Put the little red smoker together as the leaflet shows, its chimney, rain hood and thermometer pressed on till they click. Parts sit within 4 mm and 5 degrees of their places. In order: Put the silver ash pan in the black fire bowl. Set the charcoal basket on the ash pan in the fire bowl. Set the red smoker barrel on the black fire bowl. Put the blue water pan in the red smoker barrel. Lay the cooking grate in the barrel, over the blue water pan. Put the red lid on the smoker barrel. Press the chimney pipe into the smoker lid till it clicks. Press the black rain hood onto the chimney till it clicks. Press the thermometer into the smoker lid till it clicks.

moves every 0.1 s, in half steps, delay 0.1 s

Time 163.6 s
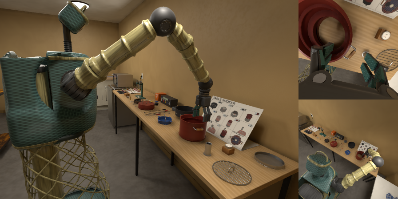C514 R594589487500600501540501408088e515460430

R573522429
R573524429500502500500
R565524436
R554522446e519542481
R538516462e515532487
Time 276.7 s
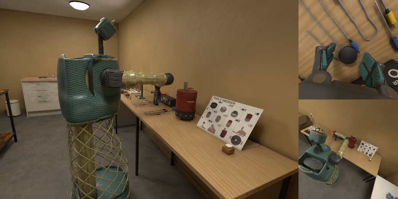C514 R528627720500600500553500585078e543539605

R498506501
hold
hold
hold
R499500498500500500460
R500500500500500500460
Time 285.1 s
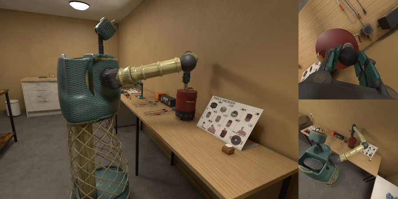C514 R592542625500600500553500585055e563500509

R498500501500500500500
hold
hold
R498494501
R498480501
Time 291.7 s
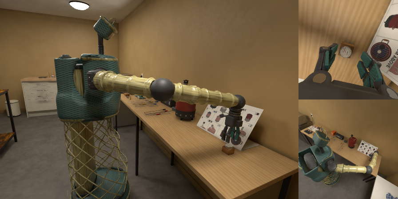C514 R630611466500600500591500542068e517532430

hold
hold
hold
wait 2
R493506492
R491512486
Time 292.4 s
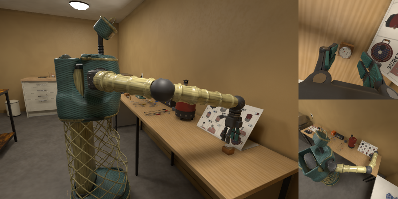C514 R630612466500600500591500542068e517532430

R492516488
R497518497
R499522503
R499524504
R499522503
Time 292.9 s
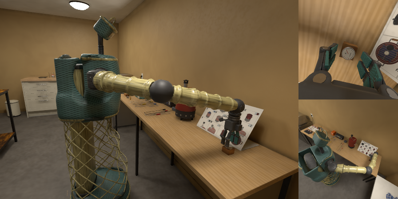C514 R628617464500600500591500542068e516534430

R500518500
R500510500
R498504501
hold
hold
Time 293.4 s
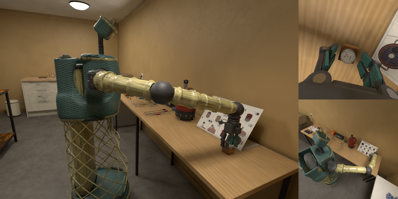C514 R628621464500600500591500542068e516535430

hold
R501498502500500500460
R501498502500500500460
R501498502500500500460
R498500501500500500460
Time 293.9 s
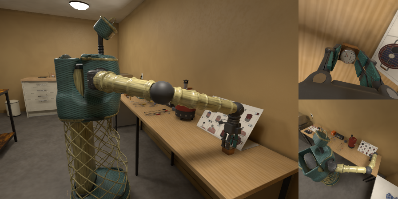C514 R628621464500600500591500542039e517535430

R498498501e497508497
R498486501
R498468501
R498446507
R496430518500502500500
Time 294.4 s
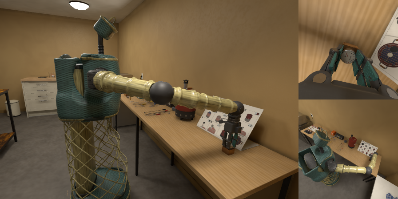C514 R628617464500600500591500542038e516533429

R490426546e497468499
R482428572500504500500e501470502
R479434589500506500500e510472511
R479434594501506502500e512468517
R479436594501506502500e513472519
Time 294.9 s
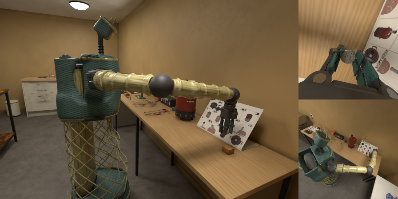C514 R625600477501600500592499540038e516526429

R478440592500506500500e516472522
R478442592500506500500e514474523
R477442594501504502500e518472530
R479440596501504502500e520470533
R479440596500506500500e520470535
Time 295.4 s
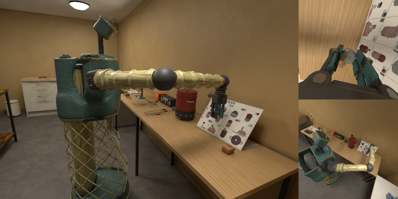C514 R619584502500600500594500535038e519519435

R477442594500506500500e521472537
R477444594500506500500e520470540
R479444594501506502500e522468545
R479444596501506502500e520466548
R478444596500506500500e521470550
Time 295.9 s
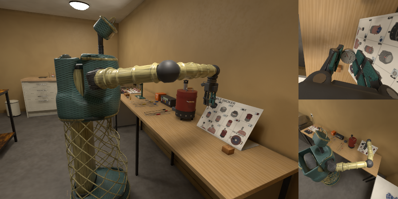C514 R613569527500600500596500530038e525510446

R477444594500506500500e522472554
R477444594e520470554
R478448596500504500500e520470559
R478448598500506500500e519470563
R478448598500506500500e518472566
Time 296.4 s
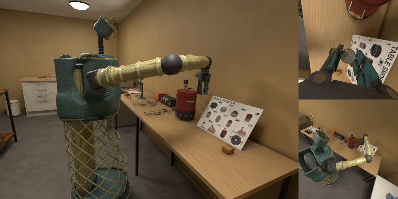C514 R606553555500600500597500524038e531500464

R476450599502506499500e516470566
R476452599500506500500e513470570
R478452598500506500500e512470574
R477458601500506500500e511474576
R478464603500506500500e508474580
